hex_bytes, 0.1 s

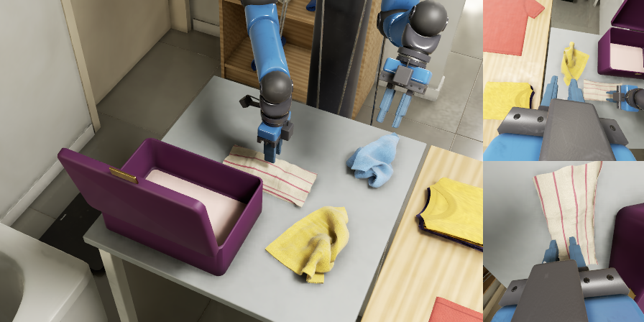R 77 1157 1083, 0 100 0, -45 0 -89, 24. L 313 915 956, -32 77 -55, -87 0 50, 24. Base. Camera 1225, 0 74 67, 100 0 0

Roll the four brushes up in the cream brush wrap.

7FB80281B800800800519800800800800800800BE7800800800
